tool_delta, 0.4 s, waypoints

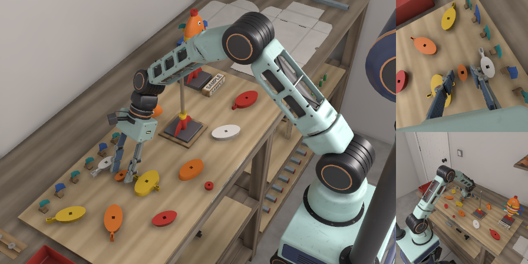R -220 1076 939, -32 88 -35, -73 0 68, 48. Base. Camera 1121, 0 70 71, 100 0 0

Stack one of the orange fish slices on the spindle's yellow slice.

R499500503500500500500 B500500500
